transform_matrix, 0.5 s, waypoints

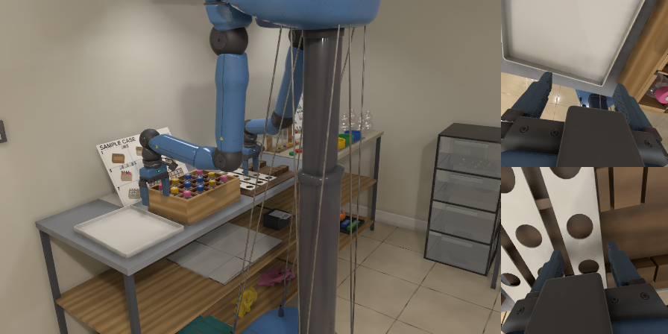R 491 -398 52, 0 0 -100, -2 -100 0, 68. L 416 274 150, 1 0 -100, 8 -100 0, 94. Base. Camera -754 1197 740, 58 -75 -32, -79 -61 -3
right matrix: 1.000 -0.018 0.000 0.491 -0.018 -1.000 -0.003 -0.398 0.000 0.003 -1.000 0.052; gripper: 0.068
left matrix: 0.996 0.083 0.006 0.416 0.084 -0.997 -0.002 0.274 0.006 0.003 -1.000 0.150; gripper: 0.094
base: 0.000 0.000 0.000

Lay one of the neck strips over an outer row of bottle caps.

right matrix: 1.000 -0.018 0.001 0.491 -0.018 -1.000 0.003 -0.398 0.001 -0.003 -1.000 0.041; gripper: 0.054
left matrix: 0.996 0.084 0.006 0.416 0.084 -0.996 -0.002 0.274 0.006 0.003 -1.000 0.150
